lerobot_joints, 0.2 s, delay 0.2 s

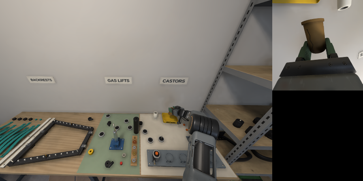R joints 25 55 75 99 45 55, 725 -169 170, 85 37 -37, -40 92 0, 43. Torso joints 512. Base. Camera 31 168 766, 87 2 -49, 2 -100 0
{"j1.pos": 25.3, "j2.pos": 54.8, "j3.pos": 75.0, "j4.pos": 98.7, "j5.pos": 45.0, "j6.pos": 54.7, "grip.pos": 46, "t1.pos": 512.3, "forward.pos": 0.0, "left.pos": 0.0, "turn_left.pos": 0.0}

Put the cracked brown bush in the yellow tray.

{"j1.pos": 26.5, "j2.pos": 63.0, "j3.pos": 66.8, "j4.pos": 101.9, "j5.pos": 41.9, "j6.pos": 53.9, "grip.pos": 35, "t1.pos": 512.4, "forward.pos": 0.0, "left.pos": 0.0, "turn_left.pos": 0.0}
